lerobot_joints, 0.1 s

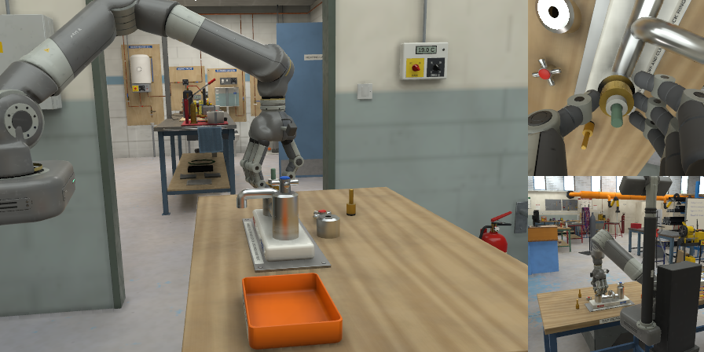R joints -46 48 -60 96 24 76 124, 629 48 120, -1 0 -100, -99 -13 1, 38, tips 0 -31 176, 30 31 178, 0 30 180, -30 31 178. Torso joints 792. Camera 304 -1018 349, 27 95 -19, 96 -28 -3
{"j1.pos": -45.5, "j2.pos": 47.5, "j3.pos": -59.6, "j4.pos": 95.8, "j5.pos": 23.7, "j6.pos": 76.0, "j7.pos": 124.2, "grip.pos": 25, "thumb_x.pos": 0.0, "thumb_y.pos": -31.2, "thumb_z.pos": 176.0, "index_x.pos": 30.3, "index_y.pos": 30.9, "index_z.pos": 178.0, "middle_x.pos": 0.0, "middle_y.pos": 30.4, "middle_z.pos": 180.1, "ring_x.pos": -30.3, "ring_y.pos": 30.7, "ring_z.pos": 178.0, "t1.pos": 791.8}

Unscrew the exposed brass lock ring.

{"j1.pos": -42.1, "j2.pos": 43.3, "j3.pos": -52.9, "j4.pos": 96.3, "j5.pos": 19.2, "j6.pos": 71.2, "j7.pos": 103.2, "grip.pos": 15, "thumb_x.pos": 0.0, "thumb_y.pos": -21.1, "thumb_z.pos": 173.0, "index_x.pos": 30.3, "index_y.pos": 30.8, "index_z.pos": 177.9, "middle_x.pos": 0.0, "middle_y.pos": 17.0, "middle_z.pos": 177.1, "ring_x.pos": -30.3, "ring_y.pos": 30.6, "ring_z.pos": 177.9, "t1.pos": 791.7}
